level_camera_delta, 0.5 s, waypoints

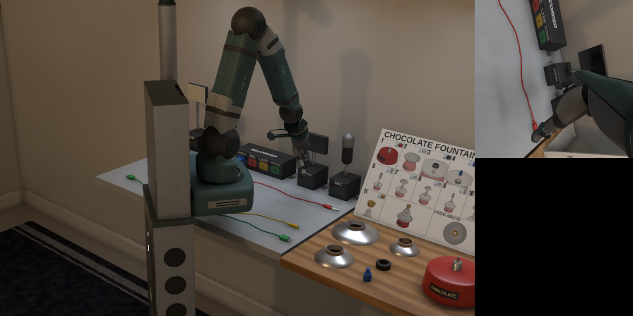R 240 832 1991, 25 92 -30, 22 25 94, 71, tips 15 -12 123, 15 104 124, 6 43 74. Base. Camera 946, 0 37 93, 100 -1 0

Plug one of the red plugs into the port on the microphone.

R501500500500500500501t500500500i500501500m500500500 B451506356
